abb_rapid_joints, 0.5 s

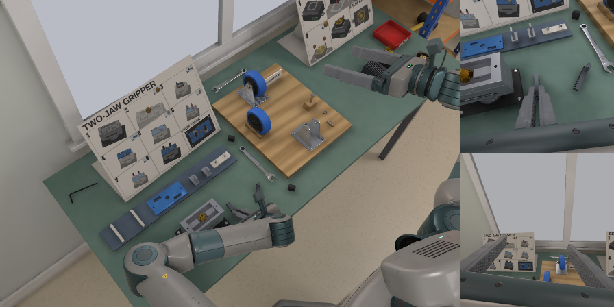R joints 83 77 -29 144 74 -82 -111, 500 -342 515, 94 17 -30, 10 -97 -24, 128. L joints 73 10 -102 126 -149 102 108, 511 -48 32, 63 -7 -78, -11 -99 0, 7. Torso joints 654. Base. Camera 173 350 1212, 37 -38 -85, -66 -75 4
T_ROB_R: MoveAbsJ [83.2,77.4,-28.5,144.0,74.1,-81.7,-110.7], vmax, fine, tool0;
T_ROB_R: g_MoveTo 128.0;
T_ROB_L: MoveAbsJ [72.7,10.1,-101.7,125.8,-149.4,102.2,108.0], vmax, fine, tool0;
T_ROB_L: g_MoveTo 7.2;
Set_torso [654.5];
Set_base [0.0,0.0,0.0];

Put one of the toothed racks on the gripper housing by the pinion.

T_ROB_R: MoveAbsJ [83.2,77.4,-28.5,144.1,74.0,-81.7,-110.6], vmax, fine, tool0;
T_ROB_L: MoveAbsJ [79.7,13.4,-102.0,130.6,-145.0,95.2,103.1], vmax, fine, tool0;
T_ROB_L: g_MoveTo 0.0;
